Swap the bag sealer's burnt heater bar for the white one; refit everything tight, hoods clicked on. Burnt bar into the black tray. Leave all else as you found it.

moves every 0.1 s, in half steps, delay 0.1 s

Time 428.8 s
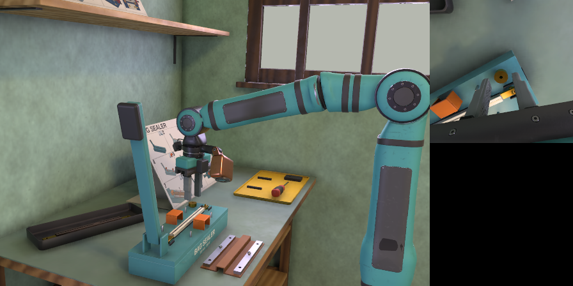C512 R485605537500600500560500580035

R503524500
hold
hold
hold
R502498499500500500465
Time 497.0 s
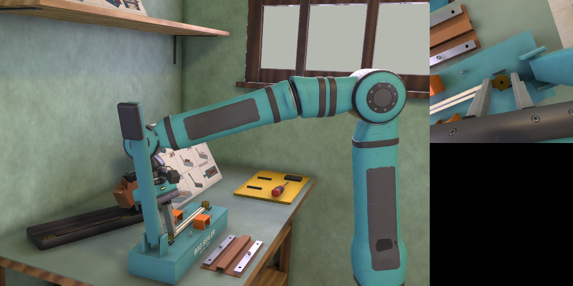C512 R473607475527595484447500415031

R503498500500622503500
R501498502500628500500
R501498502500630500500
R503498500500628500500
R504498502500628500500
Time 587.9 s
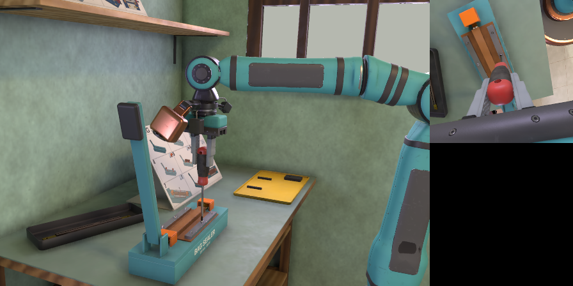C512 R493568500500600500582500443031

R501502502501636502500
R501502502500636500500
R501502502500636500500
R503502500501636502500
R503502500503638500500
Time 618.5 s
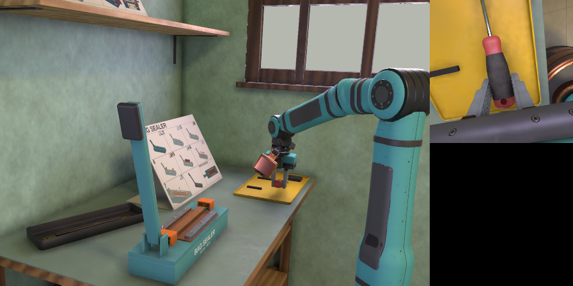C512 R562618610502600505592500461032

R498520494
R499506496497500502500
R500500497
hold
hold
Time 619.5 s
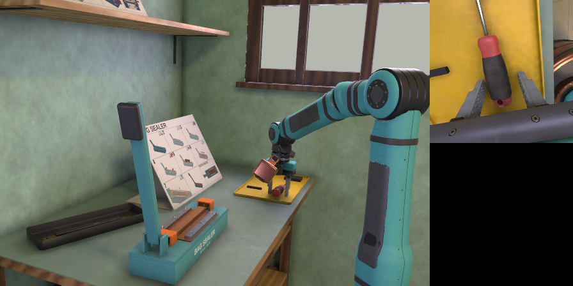C512 R561624608500600501592501461052

hold
R499490498
R499478498
R500456497
R500436497
R500414497
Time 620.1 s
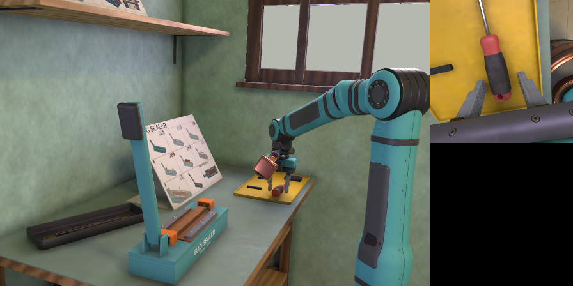C512 R561619609500600501592501461052

R500400497
R500390497
R500390497
R500406497
R500432497
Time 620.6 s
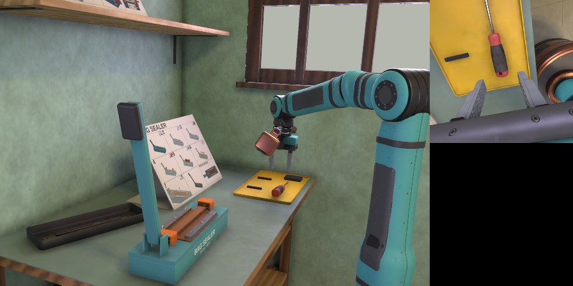C512 R561598608500600501592501461052

R502464499
hold
hold
hold
hold
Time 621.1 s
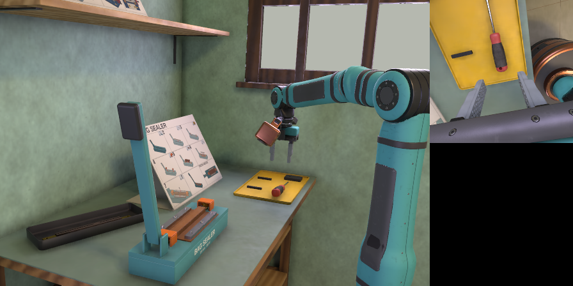C512 R561591608500600501592501461052

hold
hold
hold
hold
hold
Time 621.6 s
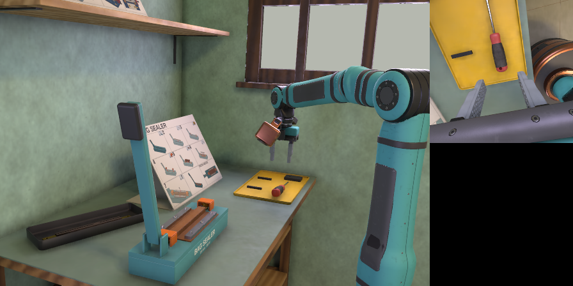C512 R561592608500600501592501461052

done
